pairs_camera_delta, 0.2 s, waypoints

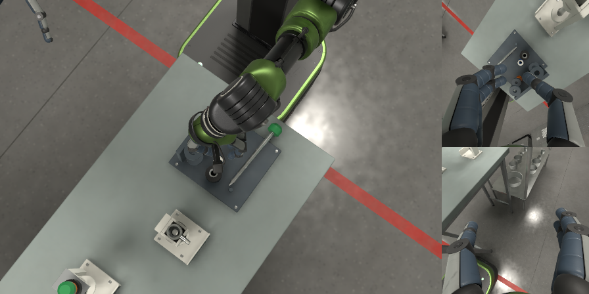R -478 -270 1253, -12 89 44, -99 -14 1, 126, tips 0 -75 146, 12 74 147, -12 74 147. L -2 7 1102, 12 33 94, -99 8 10, 26, tips 0 21 144, 12 -22 146, -12 -22 145. Base. Camera 1309, 0 -21 -98

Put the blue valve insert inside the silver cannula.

R: position x=+0 y=+0 z=+0 rotation rx=+0.0 ry=-0.1 rz=+0.0 | L: position x=-3 y=+3 z=+32 rotation rx=+1.3 ry=-4.2 rz=-7.8 grip=+5 thumb thumb_x=+0 thumb_y=+4 thumb_z=+2 index index_x=+0 index_y=-2 index_z=+1 middle middle_x=+0 middle_y=-2 middle_z=+1 | base forward=+0 left=+0 turn_left=+0.0
